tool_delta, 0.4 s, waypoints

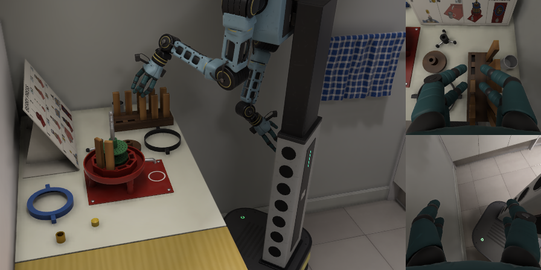R 359 1158 1885, 68 72 16, 10 13 -99, 112, tips 19 -66 131, 19 66 131, -19 66 131, -19 -66 131. L -224 872 1751, -55 82 -17, -28 0 96, 22, tips 19 19 131, 19 -19 131, -19 -19 131, -19 19 131. Base. Camera 1857, 2 52 85, 100 -3 0

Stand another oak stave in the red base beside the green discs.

R500500500500500500500r500500500 L489500514499500499501t500500500i500500500m500500500r500500500 B500500500
